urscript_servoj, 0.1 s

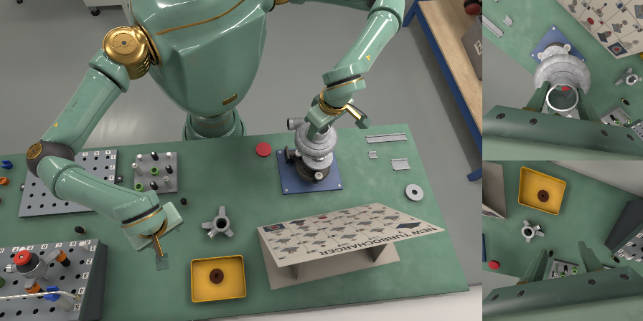R joints 78 66 -58 99 136 -136 81, 460 -403 256, 0 0 -100, 0 -100 0, 58. L joints 113 25 -99 97 139 -105 105, 463 84 284, -1 0 -100, 1 -100 0, 50. Torso joints 357. Base. Camera 683 -344 1014, -33 25 -91, 58 81 1
servoj([1.3581, 1.1485, -1.0043, 1.7251, 2.3662, -2.3673, 1.4145]) # right
rq_move(121) # right
servoj([1.9748, 0.4348, -1.7194, 1.6939, 2.4253, -1.8403, 1.8256]) # left
rq_move(139) # left
set_torso([0.357])
set_base([0.000, 0.000, 0.0000])

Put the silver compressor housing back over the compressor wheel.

servoj([1.3674, 1.1515, -1.0066, 1.7275, 2.3764, -2.3747, 1.4208]) # right
servoj([1.9228, 0.4918, -1.7078, 1.6702, 2.3790, -1.8601, 1.7644]) # left
rq_move(165) # left
set_torso([0.354])
set_base([0.000, 0.000, 0.0001])
